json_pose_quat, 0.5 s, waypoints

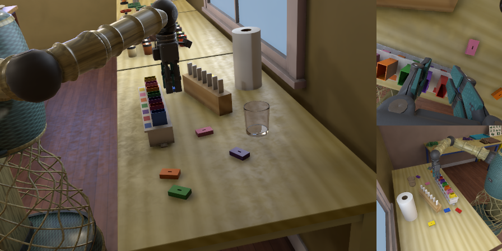R 718 -169 151, -1 0 -100, 20 -98 -1, 43. Camera 801 -1383 604, -3 89 -45, 99 -2 -11
{"arm": {"position": [0.718, -0.169, 0.151], "rotation": [0.002, -0.995, -0.103, 0.005], "gripper": 0.043}}

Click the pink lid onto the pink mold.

{"arm": {"position": [0.797, -0.241, 0.093], "rotation": [-0.003, -0.991, -0.131, 0.003]}}
